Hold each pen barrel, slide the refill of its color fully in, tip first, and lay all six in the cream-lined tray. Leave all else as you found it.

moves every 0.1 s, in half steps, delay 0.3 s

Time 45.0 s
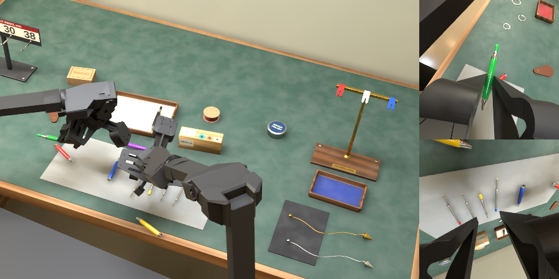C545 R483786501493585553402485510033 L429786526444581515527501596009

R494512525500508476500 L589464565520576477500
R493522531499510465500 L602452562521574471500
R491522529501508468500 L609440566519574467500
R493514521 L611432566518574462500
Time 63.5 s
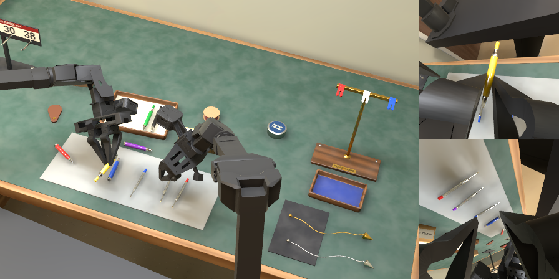C545 R492783499454589507463489408033 L457781504516570430423553536009

R533508537508386489500 L416492517530560531500
R533506535503384492500 L422492522532560527500
R533504535498384498500 L431488530537560520500
R533504535495384503500 L440476537543558507500
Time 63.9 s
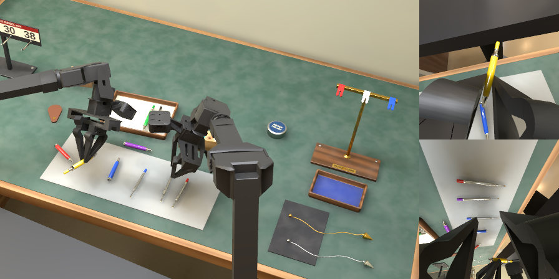C545 R497786504467593488525496403033 L443782506480578441431531565009

R529506533493392507500 L450466545543562499500
R524512530493406509500 L462446551538568492500
R519516523493428509500 L475448557528576492500
R512518516495452507500 L486474561516580500500
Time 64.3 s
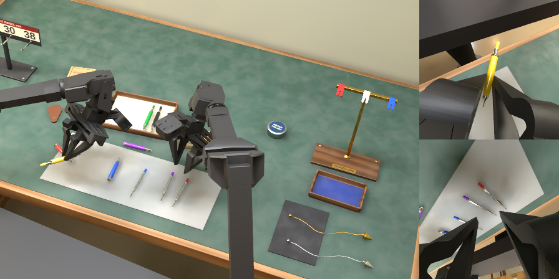C545 R502788509481593468579495438033 L432787511454583467454509588009

R506512511497472504500 L498486562509582505500
L512486567507582509500
L522496566507582509500
R497490506 L536496570505582505500
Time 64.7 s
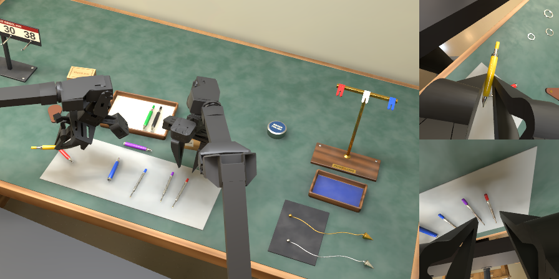C545 R505793511489590458594496467033 L428784520447585497495501600009

L548498570508582499500
L558502572509582495500
R497488506 L568492569514580488500
L580470569517578480500
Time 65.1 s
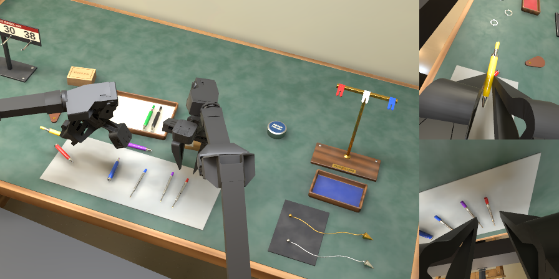C545 R505793511490590458595496469033 L432786531447582523540501592009

L590452569518578473500
L599434568517576468500
L603424567516576464500
L599430568514574464500
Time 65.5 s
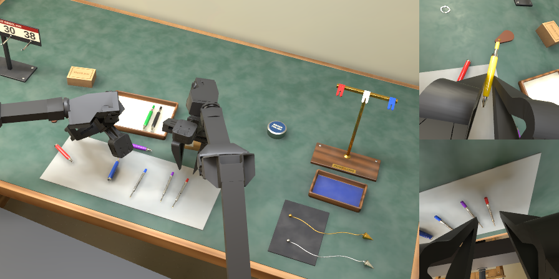C545 R505793511490590458595496469033 L442790542465581546575495566009

L597434568510574463500
L597432564508574463500
L598440560504572464500
L596460561499570467500
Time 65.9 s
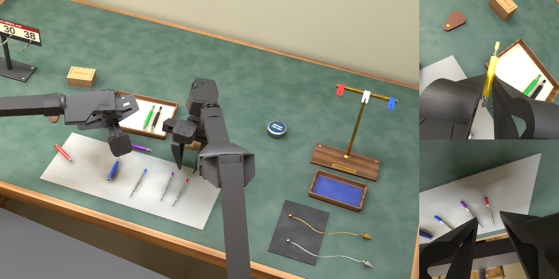C545 R505793511490590458595496469033 L456790551498581558594482529009

L586474560498562471500
R497488506 L569488553500550474500
L545512537499534482500
L523520522500520488500
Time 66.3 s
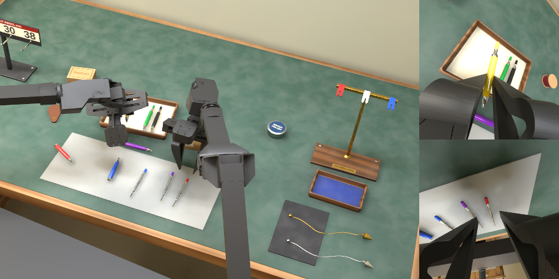C545 R505793511490590458595496469033 L470788559531580551595469491009

L510514512
hold
hold
L501492504500500498500
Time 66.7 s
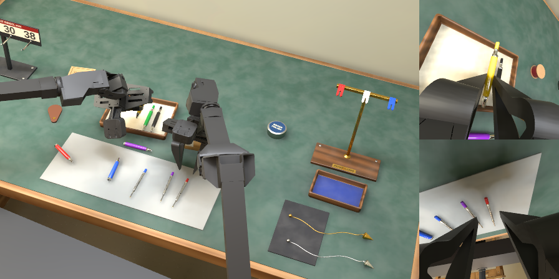C545 R505794511490590458595496469033 L475793564543578545590463477009

hold
hold
R497498504502500502486 L504490503498500498500
R500510502502502502500 L504494503496500497500
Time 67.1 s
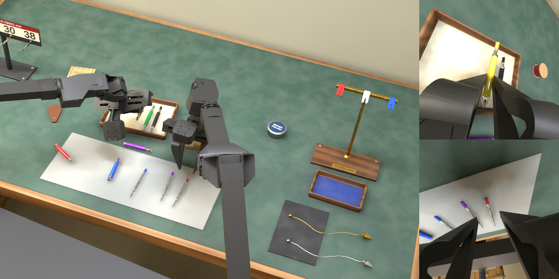C545 R505794511490590458595496469033 L475795564543578545590463477009

R500524502 L504504503494500497500
R504534503 L503508505495500495500
R506538503 L503510507495500495500
R506536503 L505510507
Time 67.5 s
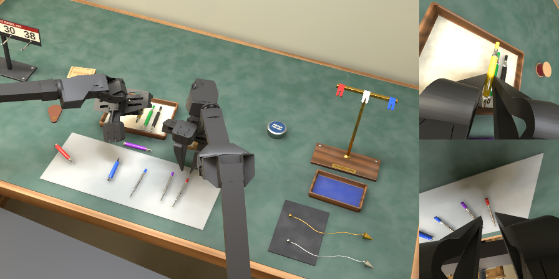C545 R505795512489590458595497469019 L474797563543579543590463477009

R506528503 L503508507
R504520503 L503500507
R504510503 L505482507503500494500
L507470507503500494510
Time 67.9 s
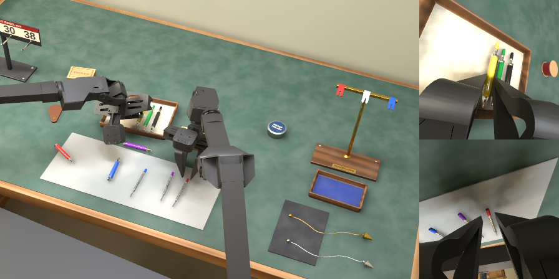C545 R505802512489590458595497468019 L474801563543580541590462478009

R501494504504500501500 L507466507503498494508
R501488506504500501480
R501486508 L505470507501498494500
hold
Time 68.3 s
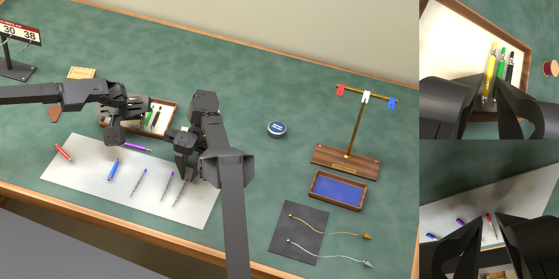C545 R505803512489590458595497468020 L475801563544580541590462478017

hold
L505466505
L503448505
R499482508506500501500 L500426502501498492500
R496460512508500501500 L487408492501492496500
R494436511510502502500 L471392481498482500500
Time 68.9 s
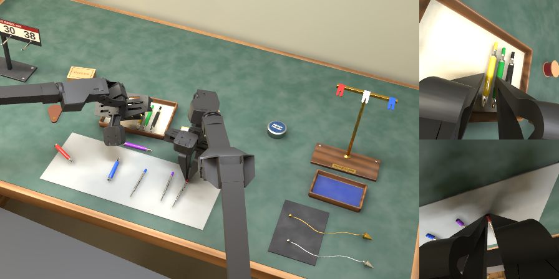C545 R506803512489590458595497468004 L475801563544580541590462478017

R493416505512512502500 L444382457493464505500
R490402498512526500500 L417384432488448510517
R489396490517550497500 L389400408487430518500
R490406484517576493500 L369418391488420524500
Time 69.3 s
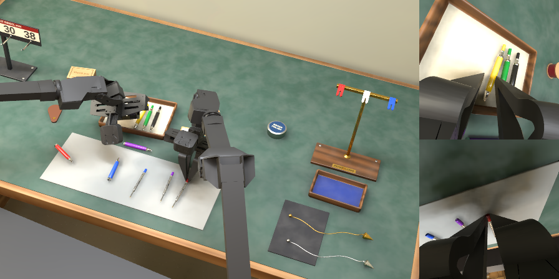C545 R505802511488590457594496467004 L469798561536584542593466488017

R491418478517596493500 L361430381494414527500
R490428474515608496500 L363438381498414528500
R489434470510614500500 L379446396502424525500
R487438468508618503500 L401460418503438521500
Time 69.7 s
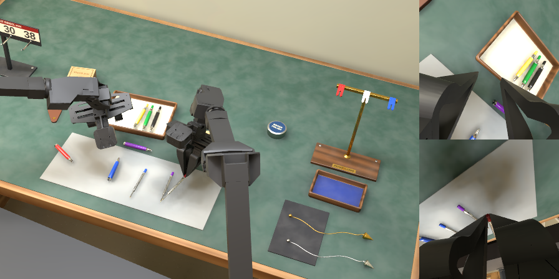C545 R504794508480592466577493436004 L449793545503591542593482531034

R487440468503618509500 L434484445504460515500
R487440468500618512500 L461504466503476509500
R487444466495616519500 L484504483502490502500
R489446466490616523500 L495498491
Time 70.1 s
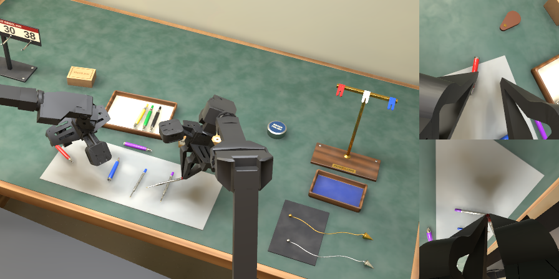C545 R502790502465592483523491403004 L431794531473588538577496564034

R491446466487614528500
R491446466485614532500
R489446466482610538500
R489448464477608543500
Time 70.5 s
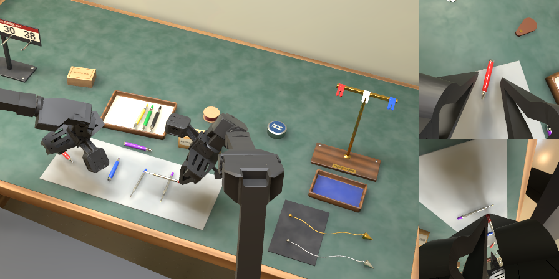C545 R500786495452588502462481410004 L429795529470588537574497567034

R489450466476602547500
R493452469476594547500
R496456475481576542500
R499462482487556532500
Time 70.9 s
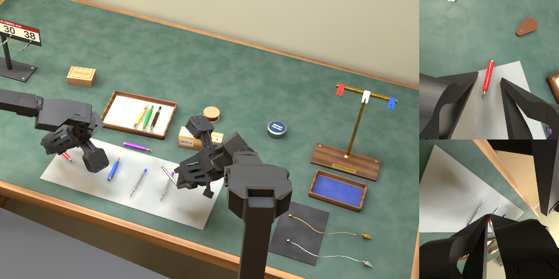C545 R498782489442578521425457450004 L429795529470588537574497567034

R500468490495534521500
R501474496
hold
hold
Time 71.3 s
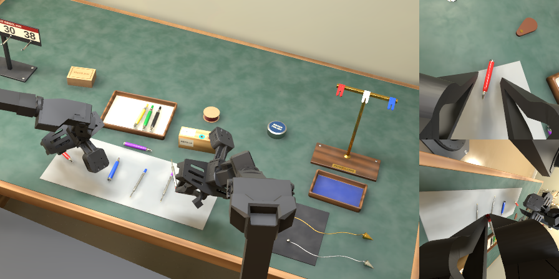C545 R497780485437570533423439483004 L429795529470588537574497567034

R484490500502504500500 L500498502500500498492
R462504494500502500500 L499506504
R428512493 L501518506
R404516493 L501528506
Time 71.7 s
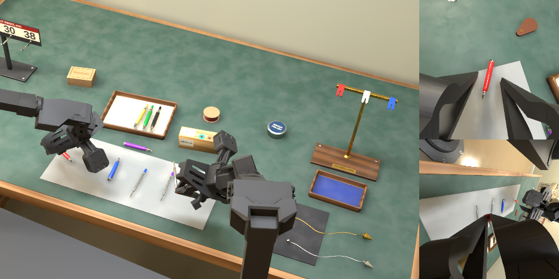C545 R497780484437570534423437486004 L429795529470588537574497567028

R400516507 L503534507
R409512522502500500500 L503534507
R435504542 L503526507
R459498552 L503516507
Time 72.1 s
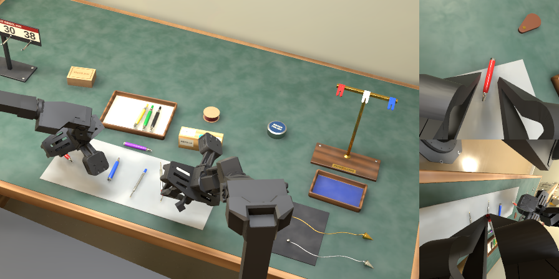C545 R485782484437570534423437487004 L429800529470588537574497567026

R478496549504500503500
R490494541
R493492529 L505490505503500496500
L507484505503500494474
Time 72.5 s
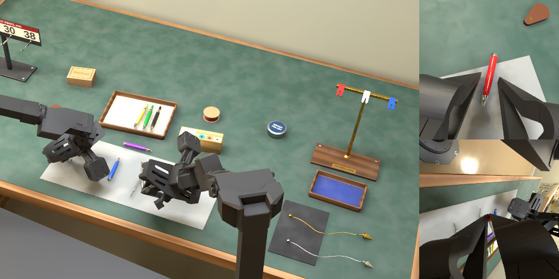C545 R477784489437570534423437487004 L429804529470588537574498567026

L509484505
L507484505
hold
hold
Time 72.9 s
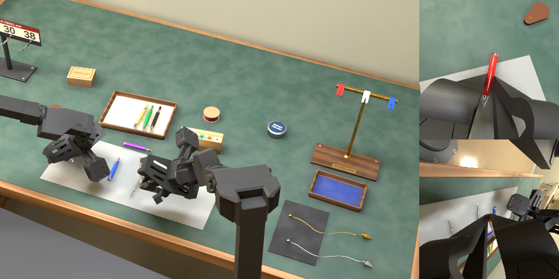C545 R477785491437570534423437486004 L429804529470588537574497567009

hold
L507480505
L511462506501500492500
L514440504500500490500
L520418503496494485500
L528396502492484476500
L546388503484466459500
L560392505474448443500
L570406507464430434500
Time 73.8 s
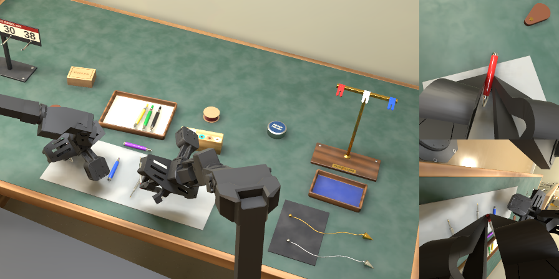C545 R477784491437570534423437486004 L430801529470589534573498569009

L577418510454418430500
L579438512449410435500
L579454512444408441500
L579456510441406448500
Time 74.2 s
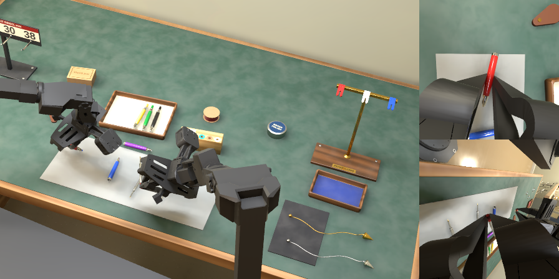C545 R477784491437570534423437486004 L437794528486599510546497589009

L579458510438406454500
L576462508435406462500
L572470505432408467500
L570470505429408473500
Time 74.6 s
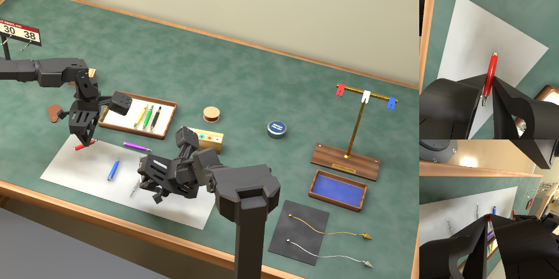C545 R477784491437570534423437486004 L448791529516597480498521598009

L568472507426410478500
L567472509424412482500
L569472511421414486500
L570472507421420488500
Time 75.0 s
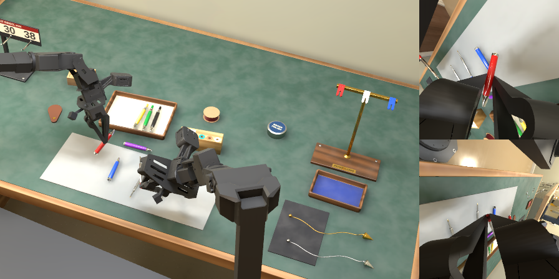C545 R477784491437570534423437486004 L458787529545581461460557572009

L568472503425428490500
L560478493438442492500
L551484484454458495500
L541490474472474496500
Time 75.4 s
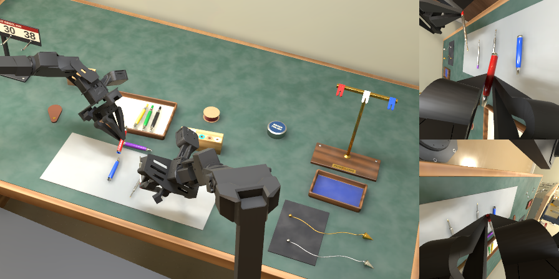C545 R477784491437570534423437486004 L469784529568559456443580520009

L529492472
L518492478
hold
hold
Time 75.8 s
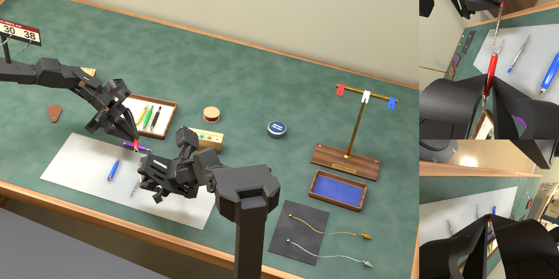C545 R477784491437570534423437486004 L475784527577549459443582493009

hold
R497486508504500501500 L504482499
R495484509506500501500 L506476499
L506474499
L506472499501500494500
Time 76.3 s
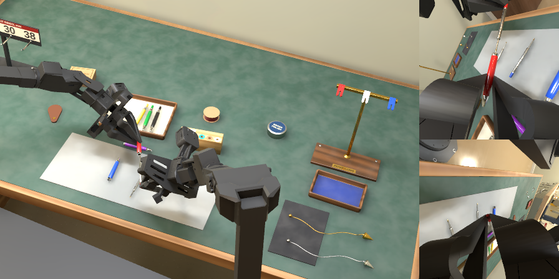C545 R477784491437570534423437486004 L476784526577549459443582492009

L509472495
R496484510 L512472490
R498482512506502503500 L511472481501502494500
R500482512504504503500 L512474476
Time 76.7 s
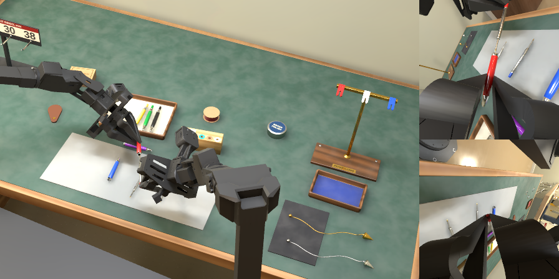C545 R477784491437570534423437486004 L476784526577549459443582491009

R502482512504506503500 L512474474501504496500
R502482512504506503500 L513476472501504496500
R502480514 L513474472501504496500
R502480512506504503500 L511474471501506496500
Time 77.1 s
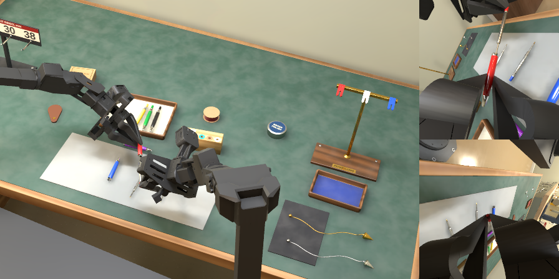C545 R477784492437569535424437487004 L477784523577549458443582492009

R502480512
hold
hold
L507472495501502494500
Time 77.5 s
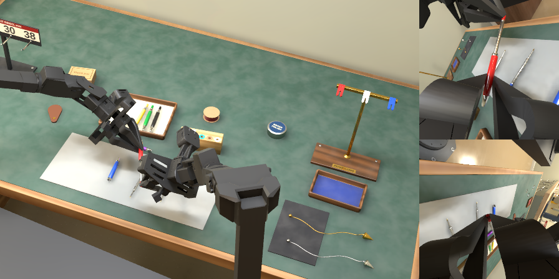C545 R477784492437569536424436488004 L478784519575549456442581492009

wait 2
R498482510504504503500 L509474491
R496482510 L510476485503502496500
R498482512501506504500 L512476474
R500480514501508504500 L516474464501504494500
R502480514503508505500 L517472456501506494500
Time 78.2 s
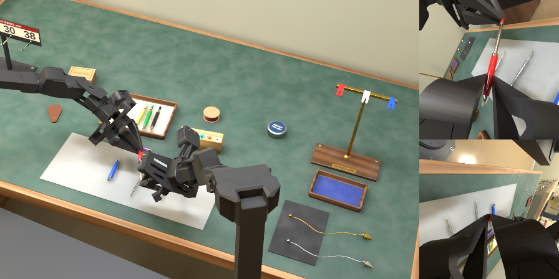C545 R477784493437569536424436489004 L478784518575549456442581493009

R501480516504508503500 L515472454499506494500
R503480517504508503500 L515472456
R503480517 L514472460501506494500
R501480516506506503500 L511474465
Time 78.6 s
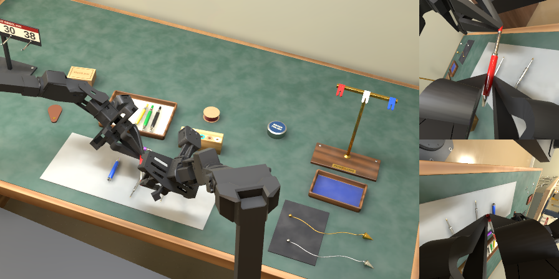C545 R477784493437568537424435492005 L479784513574549454442581494009

R501478516 L510474473501504494500
R502478514506504503500 L509472481
L508474485
hold
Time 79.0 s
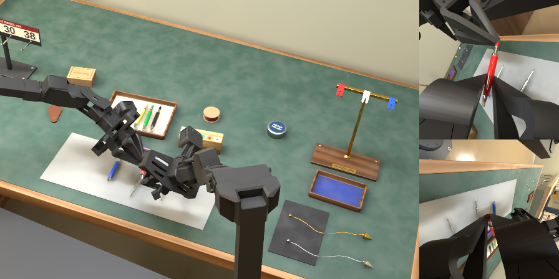C545 R477784494438568539425435495004 L480784508573549452442582495009

R500480512
R500480512506502503513
hold
R500480512
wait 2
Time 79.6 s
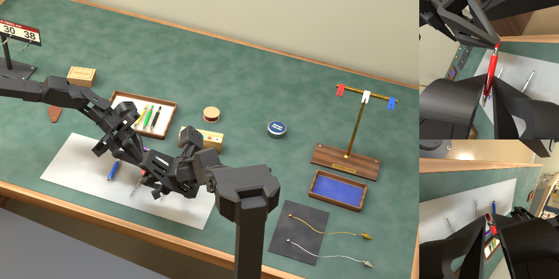C545 R477783494438568539425434495017 L480784507573549452442582495009

hold
R501480508
R506468501
R513454492508496501500 L506468499
R524440492515486496500 L506446501501502492500
R533432497526472490500 L502428502503506492500
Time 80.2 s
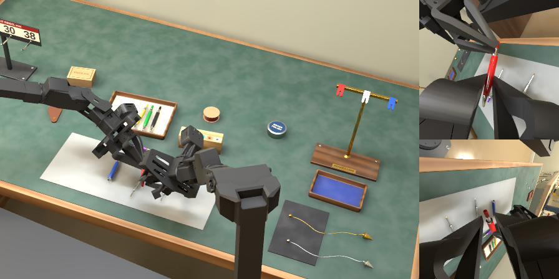C545 R478783494438568539425434495017 L481784506573549452442582496009

R536450504533450481500 L486440502504516503500
R535472511539430472516 L467458501502526514500
R533482521546412467500 L447466502502538525500
R533494523548402463500 L433474502505546531500
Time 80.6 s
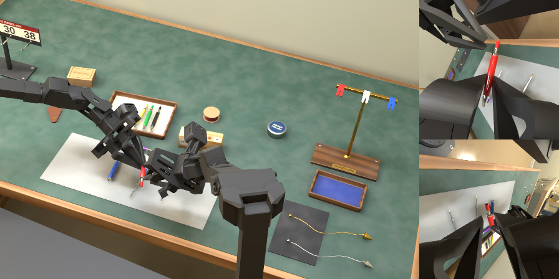C545 R482780492437569535423439481017 L479784506570550449440580497009

R532502525548396463500 L422486504509552536500
R531502525548394465500 L420492506510556538500
R529502525548390467500 L418494505512558538500
R529500525546388467500 L416494505516558539500
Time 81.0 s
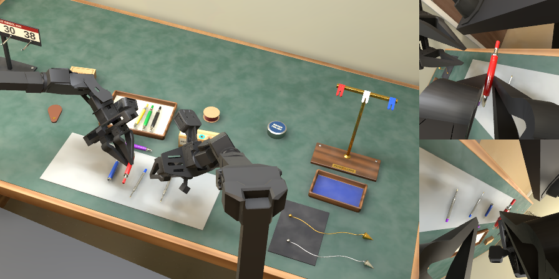C545 R487779494436574520437464431033 L470782505548561437429569513009

R528500527541386468500 L412494508520558538500
R530500527539386468500 L409494510523558536500
R530500527535384469500 L411492510525558534500
R530500527531382470500 L413488515527558533500
